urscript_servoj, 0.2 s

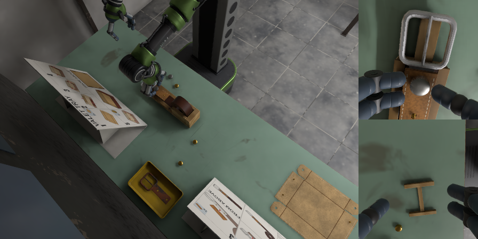R joints -27 -11 103 -19 -58 -149, 427 -80 128, -2 0 -100, -100 -2 2, 69, tips 0 -43 145, 12 42 146, -12 42 146. L joints -2 23 46 6 -107 9, 504 194 38, 3 1 -100, -99 -12 -3, 27, tips 0 22 129, 12 -21 131, -12 -21 131. Torso joints 811. Base. Camera 757 661 903, -23 -31 -92, -70 71 -6
servoj([-0.4648, -0.1855, 1.7968, -0.3281, -1.0066, -2.6052]) # right
rq_move(116) # right
set_thumb([0.000, -0.043, 0.145]) # right
set_index([0.012, 0.042, 0.146]) # right
set_middle([-0.012, 0.042, 0.146]) # right
servoj([-0.0435, 0.3973, 0.8093, 0.0999, -1.8649, 0.1647]) # left
rq_move(201) # left
set_thumb([0.000, 0.022, 0.129]) # left
set_index([0.012, -0.021, 0.131]) # left
set_middle([-0.012, -0.021, 0.131]) # left
set_torso([0.811])
set_base([0.000, 0.000, 0.0000])

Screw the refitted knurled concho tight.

rq_move(115) # right
set_thumb([0.000, -0.044, 0.145]) # right
set_index([0.012, 0.043, 0.146]) # right
servoj([0.0431, 0.3318, 0.8992, 0.4564, -1.7348, 0.7254]) # left
rq_move(200) # left
